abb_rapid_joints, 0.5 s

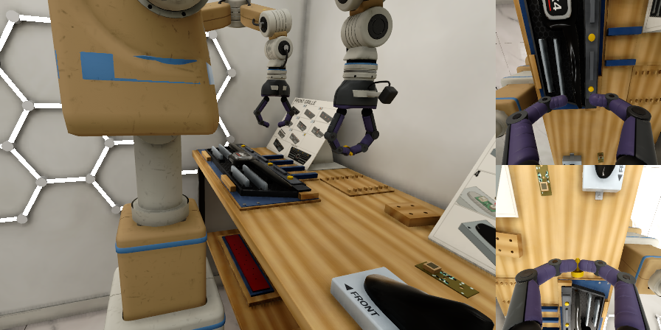R joints 112 18 -114 106 -68 15 -4, 370 -165 193, 0 0 -100, -100 -1 0, 1, tips 0 -10 129, 0 8 131. L joints 112 26 -114 111 -70 13 -6, 363 205 194, 0 0 -100, 100 1 0, 30, tips 0 23 130, 0 -23 131. Torso joints 616. Base. Camera -7 -637 328, 31 91 -27, 95 -31 3
T_ROB_R: MoveAbsJ [111.9,17.6,-114.4,106.0,-67.7,15.1,-3.7], vmax, fine, tool0;
T_ROB_R: g_MoveTo 1.3;
T_ROB_R: Set_thumb [0.0,-10.2,129.4];
T_ROB_R: Set_index [0.0,7.7,130.7];
T_ROB_L: MoveAbsJ [111.8,25.7,-113.7,111.2,-70.2,13.0,-5.6], vmax, fine, tool0;
T_ROB_L: g_MoveTo 29.7;
T_ROB_L: Set_thumb [0.0,23.3,130.4];
T_ROB_L: Set_index [0.0,-22.9,130.7];
Set_torso [615.8];
Set_base [0.0,0.0,0.0];

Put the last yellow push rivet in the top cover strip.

T_ROB_R: MoveAbsJ [110.2,18.9,-112.5,106.7,-63.9,13.5,-2.9], vmax, fine, tool0;
T_ROB_R: g_MoveTo 0.0;
T_ROB_R: Set_thumb [0.0,-6.2,126.8];
T_ROB_R: Set_index [0.0,1.3,127.7];
T_ROB_L: MoveAbsJ [110.7,26.4,-110.9,111.3,-67.4,13.1,-4.3], vmax, fine, tool0;
T_ROB_L: g_MoveTo 29.9;
T_ROB_L: Set_thumb [0.0,23.1,130.4];
T_ROB_L: Set_index [0.0,-23.2,129.9];
Set_base [0.0,-0.1,0.0];
